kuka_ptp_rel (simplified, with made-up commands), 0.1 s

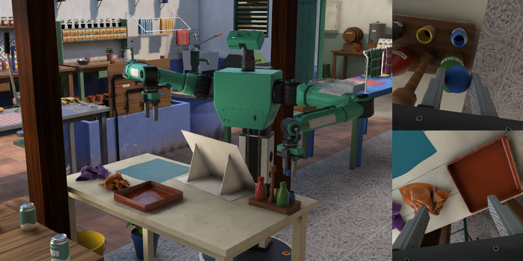R joints 118 57 -106 106 -73 93 -99, 544 -314 377, -1 0 -100, 56 83 0, 79. L joints 87 68 -99 116 84 -80 30, 497 355 172, 0 0 -100, 32 95 0, 32. Torso joints 697. Base. Camera 2605 886 887, -88 -41 -24, -42 91 -1

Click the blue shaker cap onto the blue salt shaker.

L: PTP_REL {A1 -0.66, A2 0.49, A3 -0.47, A4 0.47, A5 -0.81, A6 0.81, A7 0.14}
L: GRIP(21.7)
